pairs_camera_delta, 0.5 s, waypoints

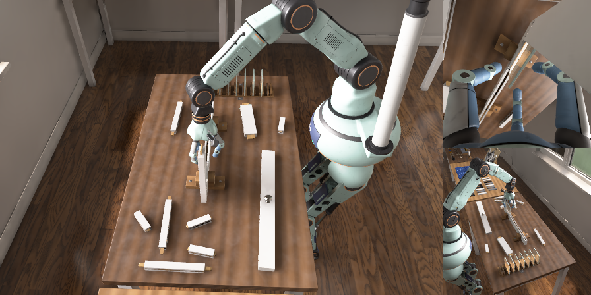R -61 21 1285, 1 74 67, -100 -1 3, 60, tips 0 -39 147, 33 19 146, -33 19 146. Base. Camera 1097, 0 -69 -72

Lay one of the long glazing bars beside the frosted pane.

position x=-16 y=-54 z=+3 rotation rx=+0.5 ry=+0.3 rz=-4.1 thumb thumb_x=+0 thumb_y=+0 thumb_z=-1 index index_x=+1 index_y=+0 index_z=+0 middle middle_x=+0 middle_y=+0 middle_z=+0 | base forward=+0 left=+0 turn_left=+0.0
